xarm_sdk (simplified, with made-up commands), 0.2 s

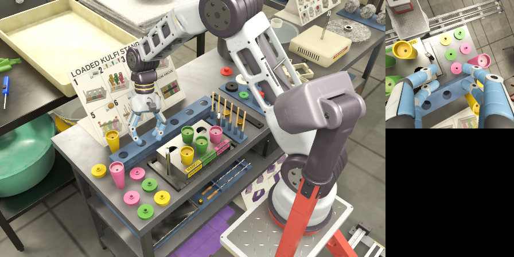R 713 147 163, -28 26 -92, 36 92 15, 45, tips 18 -31 147, 18 31 147, -18 31 147, -18 -30 146. Camera 36 609 992, 51 -50 -70, -70 -72 0
arm.set_servo_cartesian([713.1, 146.9, 162.6, 170.7, -20.7, 161.8])
arm.set_gripper_position(306)
arm.move_thumb(18.4, -30.5, 146.6)
arm.move_index(18.4, 30.9, 146.9)
arm.move_middle(-18.4, 30.8, 146.8)
arm.move_ring(-18.4, -30.5, 146.1)

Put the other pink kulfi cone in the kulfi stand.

arm.set_servo_cartesian([717.2, 202.8, 157.0, 173.5, -11.9, 169.0])
arm.set_gripper_position(309)
arm.move_thumb(18.4, -30.8, 146.6)
arm.move_index(18.4, 31.2, 147.1)
arm.move_middle(-18.4, 31.4, 147.1)
arm.move_ring(-18.4, -30.8, 146.2)
